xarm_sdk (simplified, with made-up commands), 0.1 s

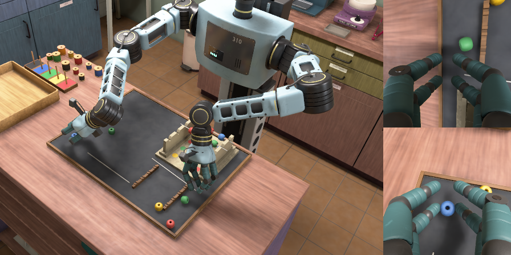R 630 -252 53, 15 -70 -70, -98 -21 0, 16, tips 19 -16 131, 19 16 131, -19 19 132, -19 -18 132. L 542 211 64, 33 29 -90, 0 -95 -31, 12, tips 19 14 131, 19 -14 131, -19 -14 132, -19 14 131. Base. Camera 1174 576 949, -62 -41 -67, -61 79 8
right.set_servo_cartesian([629.8, -252.3, 52.7, -180.0, -45.4, -77.7])
right.set_gripper_position(122)
right.move_thumb(18.6, -16.0, 131.2)
right.move_index(18.6, 16.3, 130.9)
right.move_middle(-18.6, 18.7, 131.9)
right.move_ring(-18.6, -17.8, 131.9)
left.set_servo_cartesian([541.7, 211.5, 64.4, -161.1, -18.1, -6.0])
left.set_gripper_position(95)
left.move_thumb(18.5, 14.3, 131.3)
left.move_index(18.6, -14.3, 131.4)
left.move_middle(-18.6, -14.1, 131.5)
left.move_ring(-18.6, 14.1, 131.5)
base.move(0.0, 0.0, 0.0)

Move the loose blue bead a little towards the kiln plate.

right.set_servo_cartesian([623.8, -242.9, 41.0, -180.3, -45.2, -77.6])
right.set_gripper_position(120)
right.move_thumb(18.6, -16.6, 131.2)
right.move_index(18.6, 16.3, 131.3)
right.move_middle(-18.6, 13.4, 130.8)
right.move_ring(-18.6, -11.8, 129.9)
left.set_servo_cartesian([541.8, 211.4, 64.5, -161.1, -18.1, -6.0])
left.set_gripper_position(94)
left.move_thumb(18.5, 14.8, 130.6)
left.move_index(18.6, -14.8, 130.6)
left.move_middle(-18.6, -14.8, 131.1)
left.move_ring(-18.6, 14.7, 131.0)
